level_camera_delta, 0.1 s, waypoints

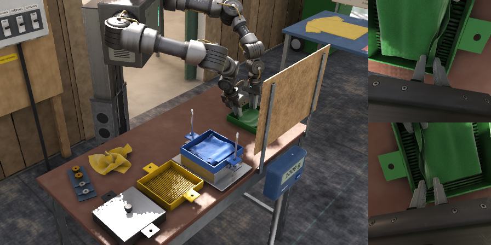R 273 1005 1606, 34 93 14, 69 -14 -72, 17. L 357 1008 1686, 3 99 -16, -69 14 71, 16. Base. Camera 1049, 0 55 83, 100 -1 0

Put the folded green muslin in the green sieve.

R498489502500500499500 L498488501500500499492 B500500500
